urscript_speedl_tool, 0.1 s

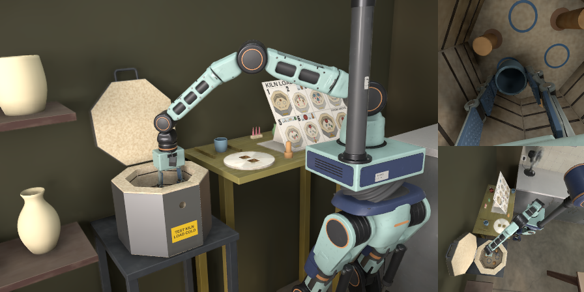R -194 542 1240, -2 100 4, -84 1 -54, 52. Base. Camera 1370, -1 28 96, 100 5 0

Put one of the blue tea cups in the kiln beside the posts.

speedl(in_tool([0.001, -0.001, 0.019, 0.00, 0.00, 0.00]), a=5)
rq_move(140)
set_base([0.000, 0.000, 0.00])
